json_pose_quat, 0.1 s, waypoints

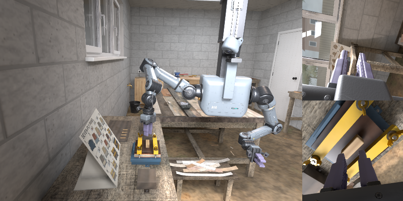R 330 -493 152, 0 0 -100, -88 47 0, 24. L 327 171 19, 100 0 -1, -1 -1 -100, 20. Base. Camera 1318 -353 597, -96 -12 -24, -13 99 3
{"right": {"position": [0.330, -0.493, 0.152], "rotation": [0.002, 0.516, -0.856, 0.001], "gripper": 0.024}, "left": {"position": [0.327, 0.171, 0.019], "rotation": [0.494, -0.503, 0.502, -0.500], "gripper": 0.020}, "base": [0.000, 0.000, 0.000]}

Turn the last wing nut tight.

{"right": {"position": [0.384, -0.512, 0.148], "rotation": [0.002, 0.809, -0.588, 0.001]}, "left": {"rotation": [0.495, -0.502, 0.502, -0.501]}}
